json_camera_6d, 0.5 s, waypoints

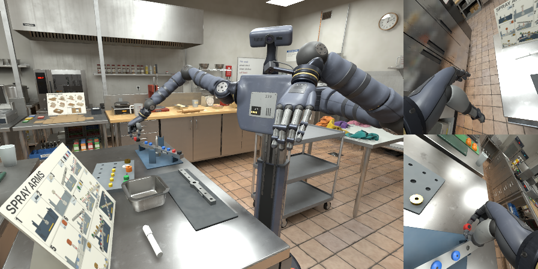R -420 15 1379, 0 97 26, -99 4 -14, 7, tips 16 30 124, 16 60 125, 7 45 63, -10 42 56, -22 42 51. L 205 9 538, -1 97 26, 60 -21 77, 96, tips 15 12 123, 21 -106 124, 4 -106 125, -13 -107 122, -28 -104 102. Base. Camera 1392, 1 -97 -26
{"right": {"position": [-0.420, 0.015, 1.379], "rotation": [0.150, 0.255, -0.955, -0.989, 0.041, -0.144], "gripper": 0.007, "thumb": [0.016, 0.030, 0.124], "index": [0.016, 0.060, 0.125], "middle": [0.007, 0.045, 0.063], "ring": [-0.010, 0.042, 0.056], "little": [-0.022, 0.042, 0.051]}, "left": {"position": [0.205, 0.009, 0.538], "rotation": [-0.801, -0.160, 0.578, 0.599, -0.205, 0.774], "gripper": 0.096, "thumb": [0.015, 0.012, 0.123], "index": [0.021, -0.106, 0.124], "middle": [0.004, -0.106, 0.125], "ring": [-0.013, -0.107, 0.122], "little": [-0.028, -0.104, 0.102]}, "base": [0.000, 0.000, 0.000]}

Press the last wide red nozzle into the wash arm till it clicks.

{"right": {"position": [-0.387, 0.001, 1.431], "rotation": [0.183, 0.257, -0.949, -0.983, 0.050, -0.176], "gripper": 0.000, "thumb": [0.017, 0.045, 0.120], "index": [0.018, 0.046, 0.120], "middle": [0.007, 0.045, 0.063], "ring": [-0.010, 0.042, 0.057], "little": [-0.022, 0.042, 0.050]}, "left": {"position": [0.205, 0.009, 0.538], "rotation": [-0.801, -0.159, 0.577, 0.599, -0.205, 0.774], "gripper": 0.096, "thumb": [0.015, 0.012, 0.123], "index": [0.021, -0.106, 0.124], "middle": [0.004, -0.106, 0.125], "ring": [-0.013, -0.107, 0.122], "little": [-0.028, -0.104, 0.102]}, "base": [0.000, 0.000, 0.000]}
